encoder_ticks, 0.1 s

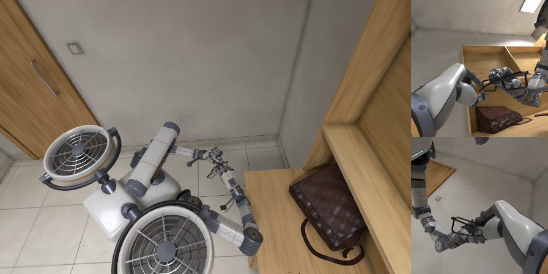R joints 64 77 -104 117 -144 -59 -154, 334 -83 172, 27 93 -25, 7 25 97, 0, tips 15 42 123, 24 49 125, 6 48 125, -10 43 56, -22 42 51. L joints 44 36 -77 92 26 54 42, 380 -70 163, 3 -100 -4, -14 4 -99, 7, tips 15 -31 124, 15 -61 125, 6 -44 74, -10 -40 66, -22 -39 60. Torso joints 480. Camera -115 -557 1226, 41 49 -77, 69 -72 -9
2778,2925,868,3381,410,1381,294,0,15,42,123,24,49,125,6,48,125,-10,43,56,-22,42,51,2552,2458,1169,3095,2342,2663,2525,7,15,-31,124,15,-61,125,6,-44,74,-10,-40,66,-22,-39,60,480

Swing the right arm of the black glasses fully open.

2778,2925,868,3381,410,1381,294,0,16,50,120,22,45,124,6,46,124,-10,43,56,-21,42,52,2552,2458,1170,3095,2342,2663,2525,5,15,-33,124,15,-59,125,6,-44,73,-10,-40,65,-21,-39,59,480
